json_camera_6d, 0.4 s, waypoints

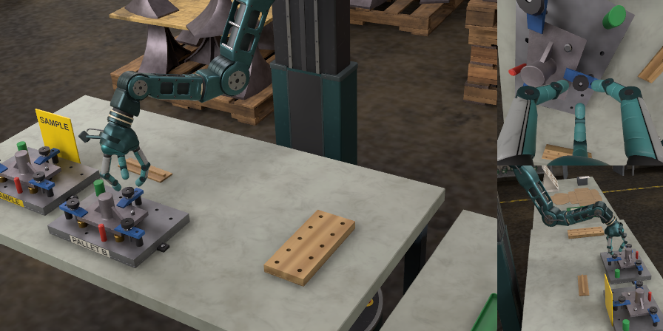R -304 36 1841, 8 85 51, 68 -42 60, 43, tips 0 -30 153, 26 15 153, -26 15 153. Base. Camera 1080, -8 -85 -52
{"arm": {"position": [-0.304, 0.036, 1.841], "rotation": [-0.726, -0.303, 0.618, 0.683, -0.423, 0.595], "gripper": 0.043, "thumb": [0.000, -0.030, 0.153], "index": [0.026, 0.015, 0.153], "middle": [-0.026, 0.015, 0.153]}, "base": [0.000, 0.000, 0.000]}

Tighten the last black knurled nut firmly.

{"arm": {"position": [-0.270, 0.020, 1.774], "rotation": [-0.806, -0.252, 0.536, 0.587, -0.462, 0.665], "gripper": 0.043, "thumb": [0.000, -0.030, 0.153], "index": [0.026, 0.015, 0.153], "middle": [-0.026, 0.015, 0.153]}, "base": [0.000, 0.000, 0.000]}
